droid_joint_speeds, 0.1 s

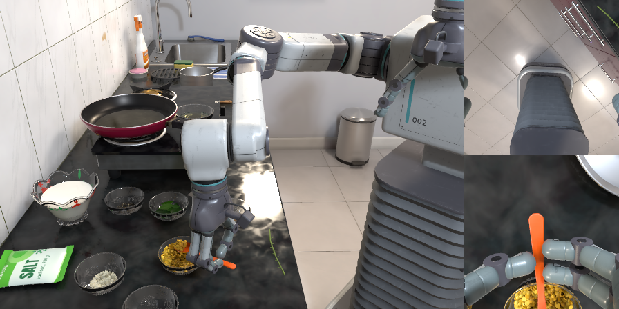R joints 110 26 -107 70 106 -77 31, 728 -178 55, 0 9 -100, 98 19 1, 5, tips 0 -13 130, 12 8 131, -12 8 131. L joints 155 23 -111 101 139 -87 157, 498 52 332, 0 0 -100, 0 -100 0, 126, tips 0 75 145, 12 -74 147, -12 -74 147. Torso joints 200. Camera 1106 217 563, -64 -61 -46, -69 72 1

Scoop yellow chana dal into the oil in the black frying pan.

[0.03, 0.01, -0.01, 0.05, -0.03, 0.00, 0.04, 1.00, 0.000, 0.000, 0.000, 0.000, 0.000, 0.000, 0.000, 0.000, 0.000, 0.00, 0.00, 0.00, 0.00, 0.00, 0.00, 0.00, 0.00, 0.000, 0.000, 0.000, 0.000, 0.000, 0.000, 0.000, 0.000, 0.000, 0.000]
